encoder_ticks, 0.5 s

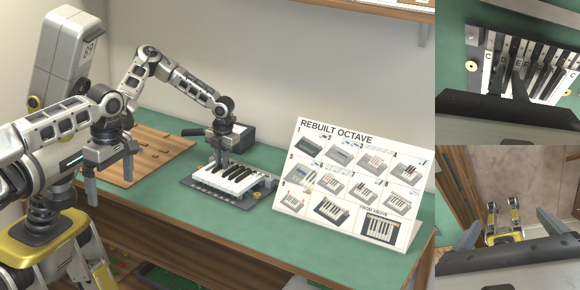R joints 140 35 -99 106 -46 98 -109, 322 -113 341, 0 0 -100, 0 -100 0, 110. L joints 45 118 -71 108 103 -63 74, 219 558 58, 0 0 -100, 99 -11 0, 18. Torso joints 407. Base. Camera 1093 -970 1033, -45 77 -46, 86 51 2
3636,2445,925,3252,1529,3168,811,110,2557,3393,1237,3274,3225,1330,2885,18,407,0,0,2048

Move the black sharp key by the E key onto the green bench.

3636,2445,925,3253,1529,3168,811,110,2559,3400,1251,3275,3233,1314,2882,0,407,0,0,2048
